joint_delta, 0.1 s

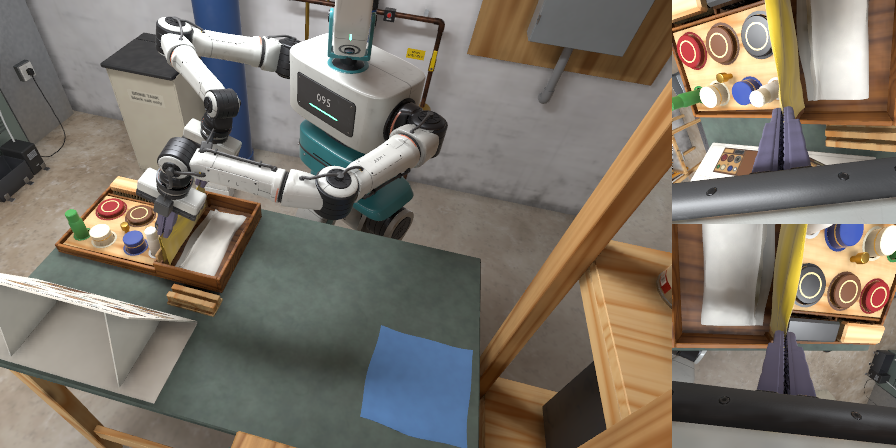R joints 107 30 -99 113 -90 99 49, 431 -156 136, 19 -28 -94, 50 -80 34, 3. L joints 91 5 -79 59 89 -79 -95, 592 -61 139, 15 -32 -93, -49 79 -35, 3. Torso joints 341. Base. Camera 822 658 898, -52 -45 -73, -70 71 7

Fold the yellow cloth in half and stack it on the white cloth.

R500500500500500500500501 L500500500500500500500501 B500500500
